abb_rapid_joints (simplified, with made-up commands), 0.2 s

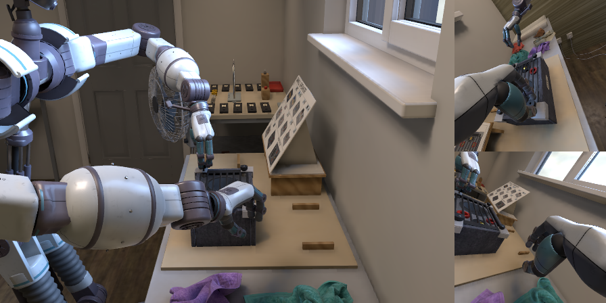R joints 88 76 -99 113 130 -11 -55, 631 -267 1036, 32 35 -88, 59 66 47, 36, tips 21 29 153, 34 86 155, 9 86 154. L joints 107 67 -115 127 88 -34 -14, 493 163 1020, 3 -3 -100, -34 94 -4, 15, tips 21 -38 153, 34 -73 155, 9 -74 154. Torso joints 552. Base. Camera 607 -1193 1588, -2 93 -37, 100 1 -3
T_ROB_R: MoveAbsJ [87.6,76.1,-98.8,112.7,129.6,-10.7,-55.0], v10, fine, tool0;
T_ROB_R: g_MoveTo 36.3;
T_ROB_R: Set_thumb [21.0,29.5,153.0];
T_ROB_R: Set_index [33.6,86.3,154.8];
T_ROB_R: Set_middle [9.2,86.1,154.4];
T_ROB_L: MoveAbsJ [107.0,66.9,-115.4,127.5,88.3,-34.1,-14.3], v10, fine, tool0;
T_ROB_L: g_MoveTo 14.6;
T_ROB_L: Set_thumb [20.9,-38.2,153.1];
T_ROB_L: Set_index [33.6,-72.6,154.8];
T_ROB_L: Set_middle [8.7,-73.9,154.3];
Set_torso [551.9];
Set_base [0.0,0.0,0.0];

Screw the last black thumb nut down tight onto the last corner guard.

T_ROB_R: Set_thumb [21.2,28.8,153.2];
T_ROB_R: Set_index [33.8,87.1,154.8];
T_ROB_R: Set_middle [9.2,86.6,155.1];
T_ROB_L: MoveAbsJ [106.8,66.9,-115.4,127.3,88.1,-34.0,-14.3], v10, fine, tool0;
T_ROB_L: g_MoveTo 0.0;
T_ROB_L: Set_thumb [20.7,-46.8,151.2];
T_ROB_L: Set_index [32.8,-69.3,153.8];
T_ROB_L: Set_middle [8.6,-69.6,152.5];
Set_base [-0.2,0.0,0.0];
